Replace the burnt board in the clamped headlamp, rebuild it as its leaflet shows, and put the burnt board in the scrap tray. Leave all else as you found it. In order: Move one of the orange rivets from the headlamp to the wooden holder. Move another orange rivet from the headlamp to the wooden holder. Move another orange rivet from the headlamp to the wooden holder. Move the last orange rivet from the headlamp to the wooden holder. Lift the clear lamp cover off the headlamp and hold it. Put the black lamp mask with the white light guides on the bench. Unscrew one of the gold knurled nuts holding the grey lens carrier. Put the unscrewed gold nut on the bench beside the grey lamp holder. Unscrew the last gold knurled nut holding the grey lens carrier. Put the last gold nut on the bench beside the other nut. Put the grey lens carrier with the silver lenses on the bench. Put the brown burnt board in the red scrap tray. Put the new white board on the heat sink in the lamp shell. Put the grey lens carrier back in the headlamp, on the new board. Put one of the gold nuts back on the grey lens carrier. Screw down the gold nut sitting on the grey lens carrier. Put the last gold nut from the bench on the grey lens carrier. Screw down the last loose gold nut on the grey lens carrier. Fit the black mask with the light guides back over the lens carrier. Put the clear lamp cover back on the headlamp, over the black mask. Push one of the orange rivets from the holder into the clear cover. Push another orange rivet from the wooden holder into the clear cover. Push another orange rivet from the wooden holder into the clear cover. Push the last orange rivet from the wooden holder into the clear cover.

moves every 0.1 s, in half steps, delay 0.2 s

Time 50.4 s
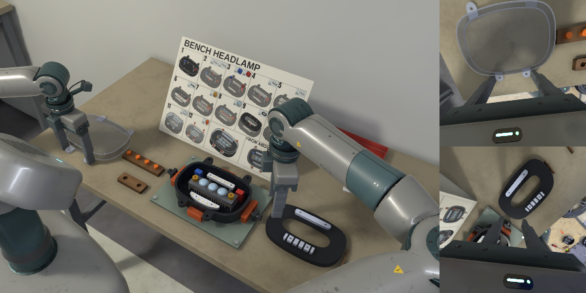C544 R535688396501600500493500400052e582624322 L399709455500600500584500446097e315649444

R417524536503568501500
R450534521
R477530508
R494520501501506502500
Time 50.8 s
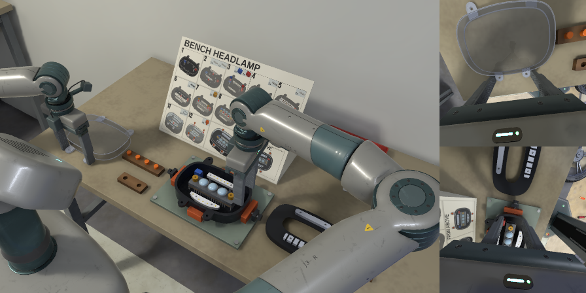C544 R519689403500600499451500413052e574618338 L399709455500600500584500446097e315649444

hold
hold
hold
hold
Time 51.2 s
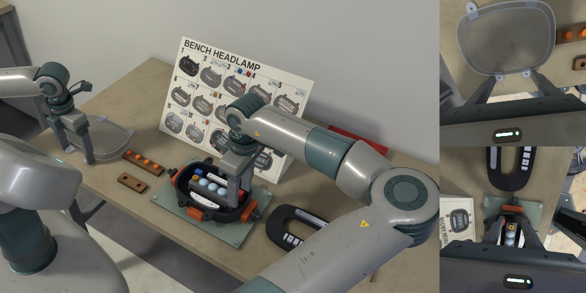C544 R517693405500600500444500417052e573620341 L399709455500600500584500446097e315649444

R501498497500498500460
R501498497500498500460
R498498496500500500460
R498498496
hold
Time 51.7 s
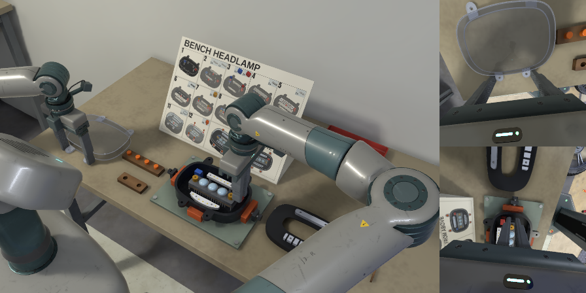C544 R517693405500600500445500417012e573620341 L399709455500600500584500446097e315649444

hold
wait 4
R498508495500498500500
R495516489
R490518483e502504499
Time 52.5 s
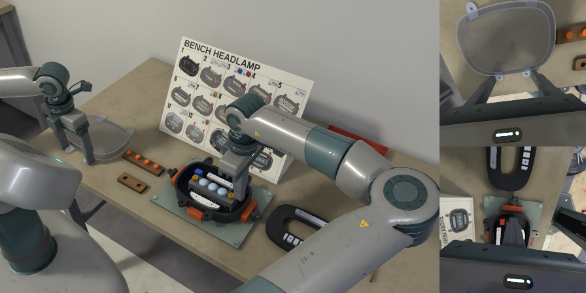C544 R516693405500600500445500417000e573620341 L399709455500600500584500446097e315649444

R486514478
R482508489
R482504504
R496500520
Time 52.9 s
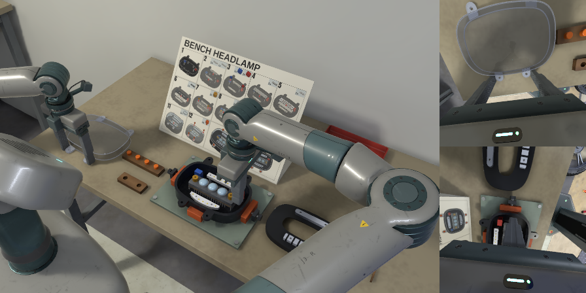C544 R515696403500600500445500416000e573620341 L399709455500600500584500446097e315649444

R511500528
R519500542
R523498551504500500500
R524498538
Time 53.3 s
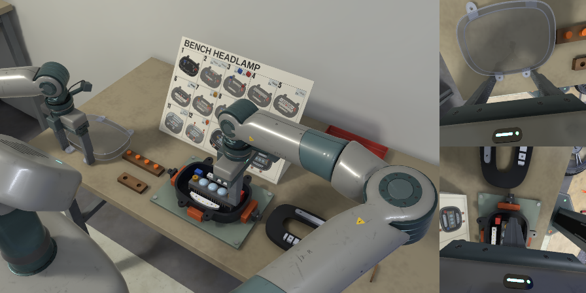C544 R514697403500600498445499416000e572621343 L399709454500600500584500446097e315649444

R517498508
R497498469
R475496441
R468496453e502488490
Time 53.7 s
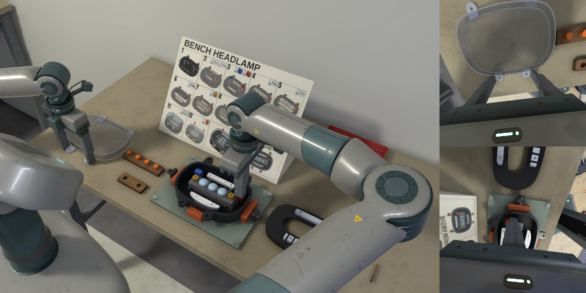C544 R517697409500600499446499416000e572622345 L399709455500600500584500446097e315649444

R473498484e493490508
R492500512
R508500527
R516500539
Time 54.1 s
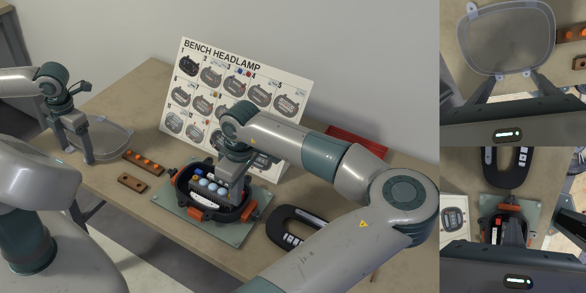C544 R514696403500600501446501416000e573620342 L399709455500600500584500446097e315649444

R518500544
R519500531
R516500506
R497500470
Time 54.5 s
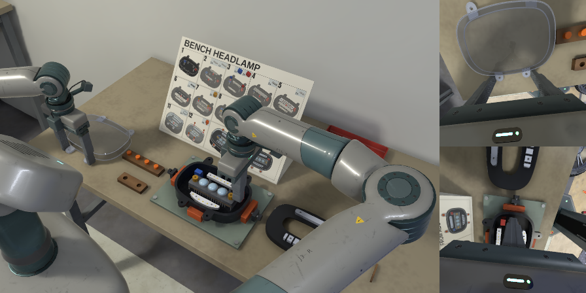C544 R517697407501600499445499416000e571621344 L399709455500600500584500446097e315649444

R477498445
R468496453
R473496484
R492498512
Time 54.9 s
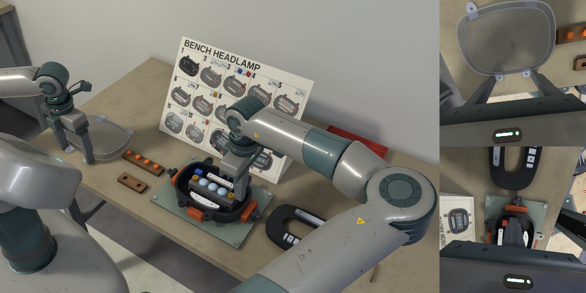C544 R517697407500600500446500416000e573621342 L399709455500600499584499446097e315649444

R508500527e492504517
R516500539e492504517
R518500544e492506517
R519500533e500506504
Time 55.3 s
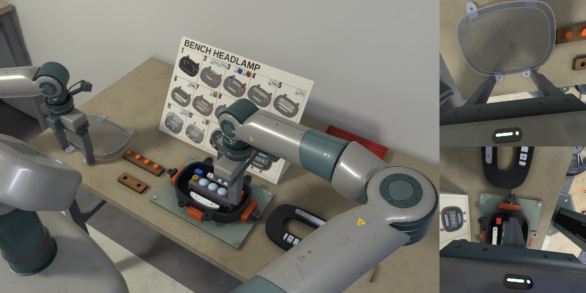C544 R514696404501600499445500416000e572621343 L399709455500600500584500446097e315649444

R516498506
R497498469
R476498443
R468498455
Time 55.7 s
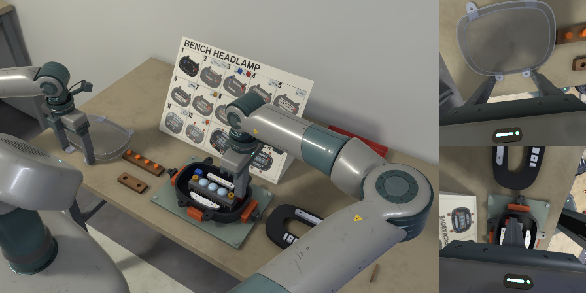C544 R517697409500600499446499416000e572621344 L399709455500600500584500446097e315649444

R473498484
R492500512
R508500527
R516500539
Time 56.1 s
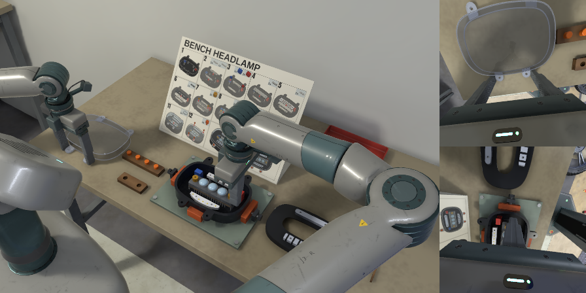C544 R514697403500600500446501416000e573620342 L399709455500600500584500446097e315649444

R518500544
R519500533
R516498506
R497498469
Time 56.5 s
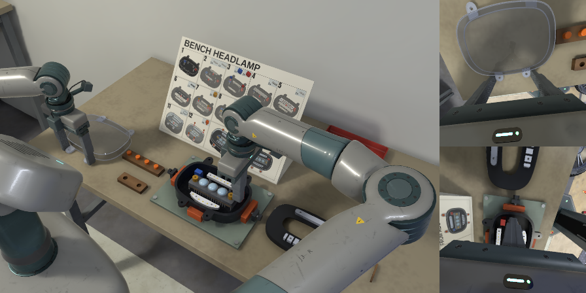C544 R516697406501600499445499416000e572621344 L399709454500600500584500446097e315649444

R478498442e511492475
R468498455e502488490
R473498484
R491498513
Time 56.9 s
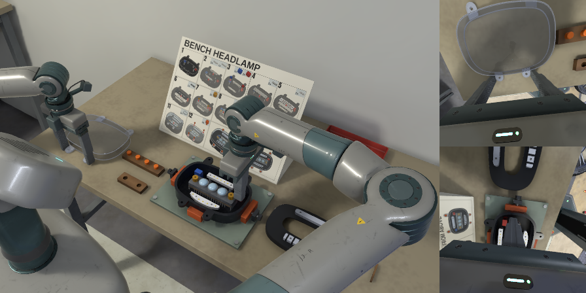C544 R516697405500600500446500416000e573622342 L399709455500600500584499446097e315649444

R508500527
R516500539
R518500544
R519500533
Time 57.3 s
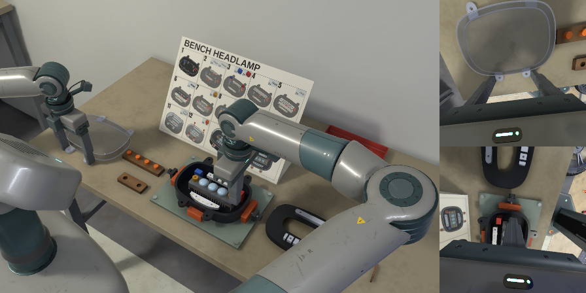C544 R514696404501600499445500416000e572620343 L399709455500600500584500446097e315649444

R517500508
R497498470
R476498443
R468496453
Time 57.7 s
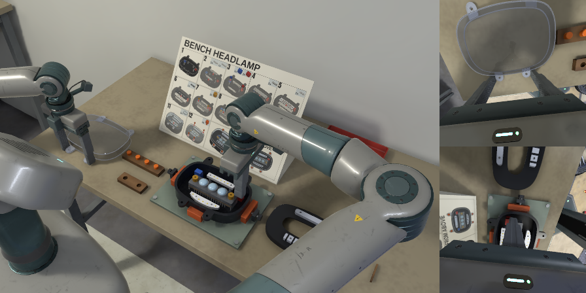C544 R518697409500600499446499416000e572622345 L399709455500600500584500446097e315649444

R472498482
R492498512e490496516
R509500529
R516500541
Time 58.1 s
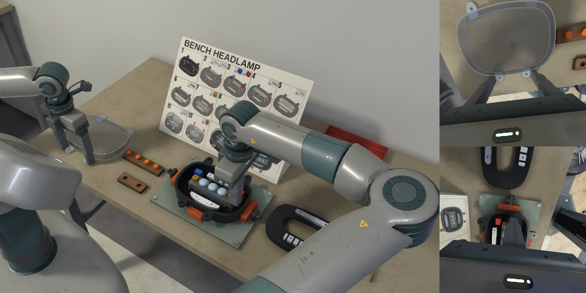C544 R514696403500600500446501416000e573621342 L399709455500600500584500446097e315649444

R518500544
R519500531
R516500506
R497500469
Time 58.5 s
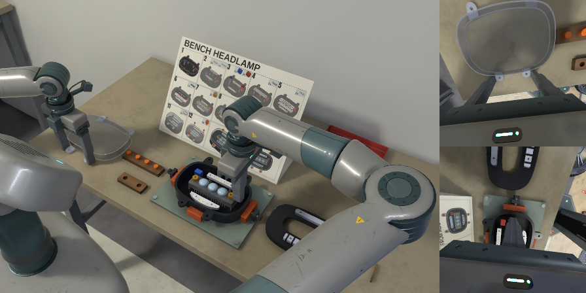C544 R517697407501600499445499416000e571621344 L399709455500600500584500446097e315649444

R476498443
R468496455
R473498484
R492498512
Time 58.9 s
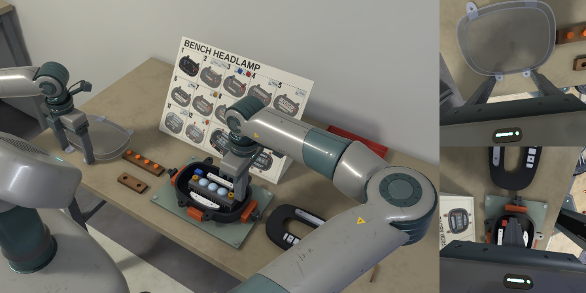C544 R517697407500600500446500416000e573621342 L399709455500600499584499446097e315649444

R508500527
R518500540e493504514
R518500544
R519498531
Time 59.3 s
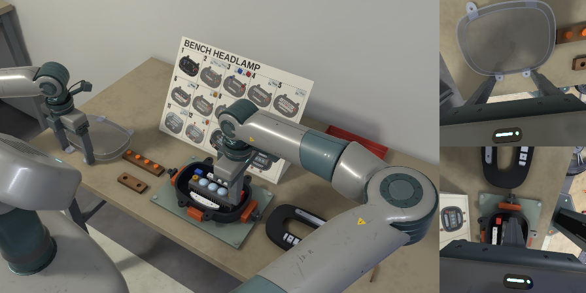C544 R514696404501600499445500416000e572621343 L399709455500600500584500446097e315649444

R516498506
R497498470
R478498442
R475498445
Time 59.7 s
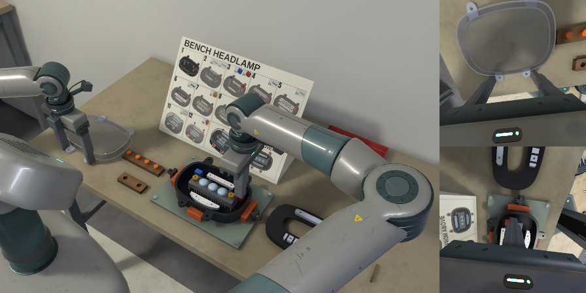C544 R517697409500600499446500416000e572621344 L399709455500600500584500446097e315649444

R482498466
hold
R498500495
hold
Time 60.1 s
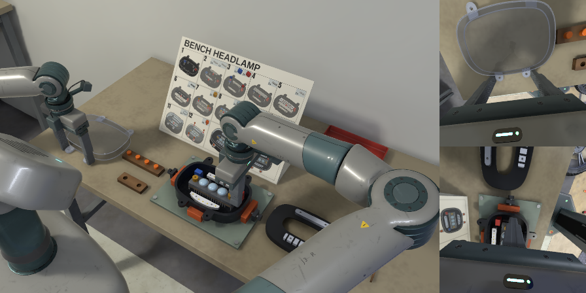C544 R514696402500600501446501416000e573621341 L399709455500600500584500446097e315649444

hold
R494498505
R491498515
R498498525
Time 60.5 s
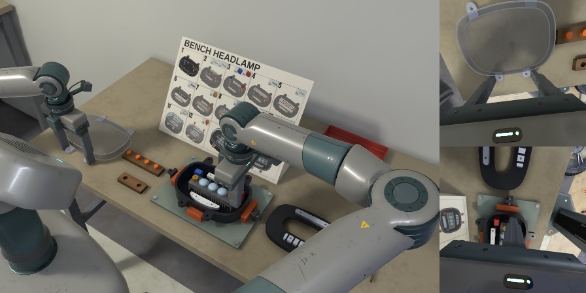C544 R514697401500600500446500416000e573621341 L399709455500600500584500446097e315649444

R512498530
R518498540
R519500546
R519500531e501504502
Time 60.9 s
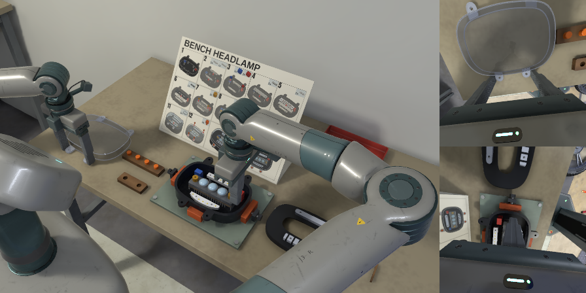C544 R515697404500600499445499416000e572621343 L399709454500600500584500446097e315649444

R516500506
R497498469
R476496443
R468496453
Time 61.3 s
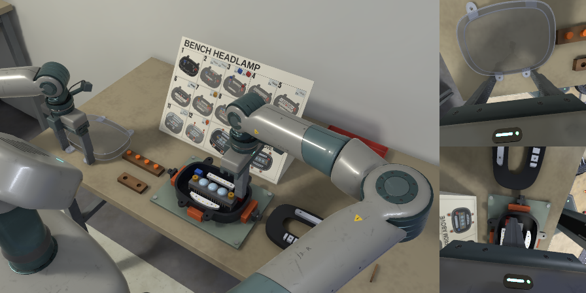C544 R518697409500600499446499416000e572622345 L399709455500600499584500446097e315649444

R473498484
R492500512
R508500527
R516500539
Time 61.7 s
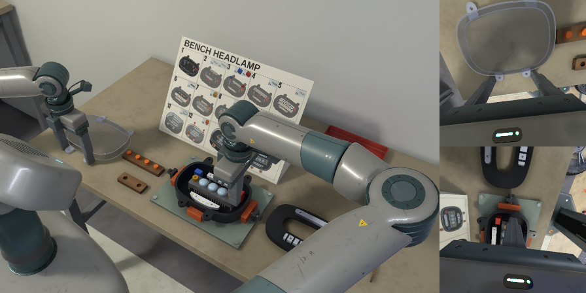C544 R514696403500600500446501416000e573621342 L399709455500600500584500446097e315649444

R516500545
R519500533
R516498506
R497498469e512494477
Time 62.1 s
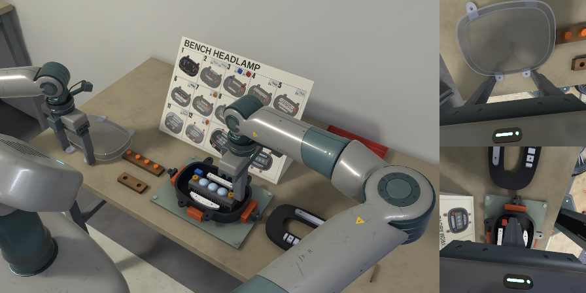C544 R517697408500600499445499416000e572622344 L399709455500600500584500446097e315649444

R478498442e512488473
R468498453
R473498484
R491498513
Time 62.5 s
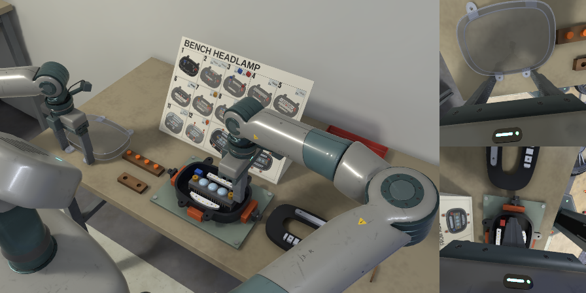C544 R516697404500600500446500416000e573621342 L399709455500600500584500446097e315649444

R509500529
R518500540
R519500546
R519500531
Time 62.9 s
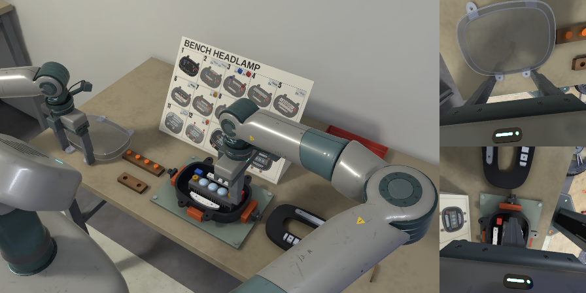C544 R515696404501600499445500416000e572620343 L399709455500600500584500446097e315649444

R519496507
R513490490
R508482483
R497480479
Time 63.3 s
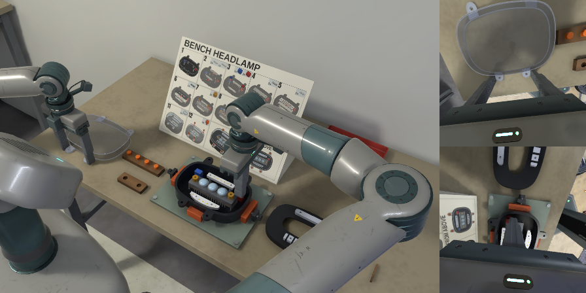C544 R518697409500600499446500416000e572622345 L399709455500600499584499446097e315649444

R488484479
R485490482
hold
hold
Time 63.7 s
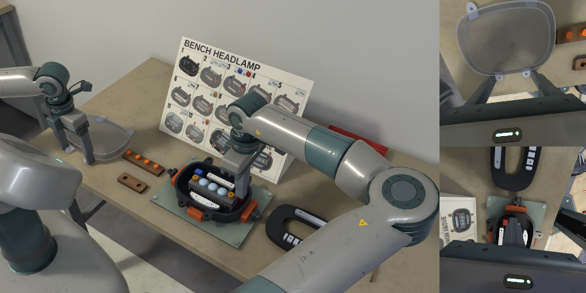C544 R517694406500600500446500416000e573620342 L399709455500600500584500446097e315649444

hold
hold
R493498499500504500523
R486500502500508500500
R476502509500514500500
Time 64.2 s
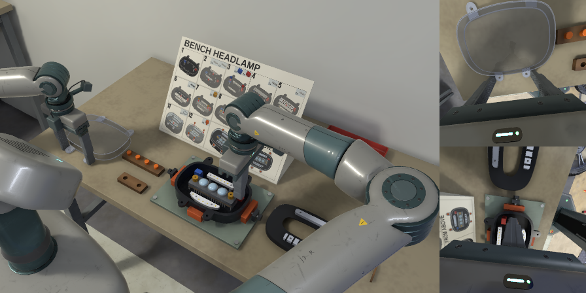C544 R516694406500600500446500416000e573620342 L399709455500600500584500446097e315649444

R472506515500518500500e480492529
R477514513500518500500
R487518506500516500500
R496516500
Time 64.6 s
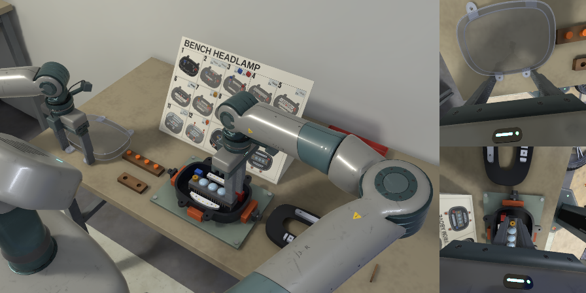C544 R513694408500600500439500421023e571619345 L399709455500600500584500446097e315649444

hold
hold
hold
hold
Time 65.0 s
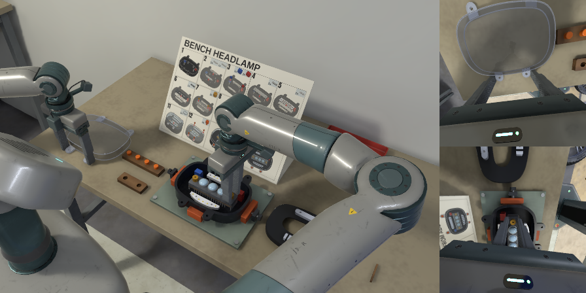C544 R512697408500600500435500424023e569619347 L399709455500600500584500446097e315649444

R501498497503500501477
hold
R501498497
R501498497500500500500
hold
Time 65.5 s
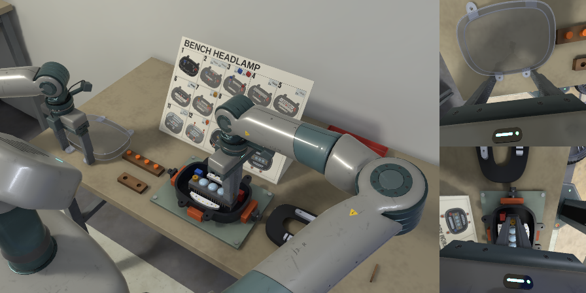C544 R512697408500600500435500424015e570620346 L399709455500600500584500446097e315649444

hold
R499496498500482500500
R499494498500462500500
R499492498500450500500
R501490497500452500500
